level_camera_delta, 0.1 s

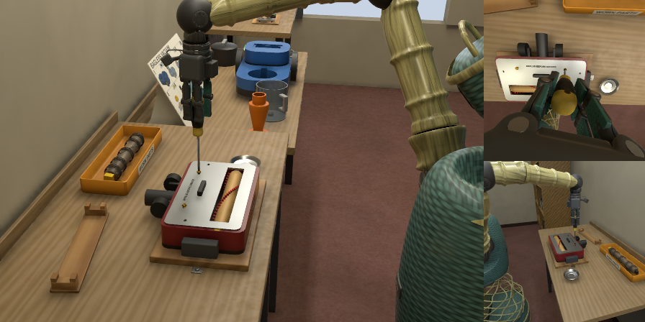R -99 537 1354, 0 100 -1, 39 1 92, 31. Camera 744, 1 44 90, 100 -2 0

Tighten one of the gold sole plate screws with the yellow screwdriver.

R498504500500555500490
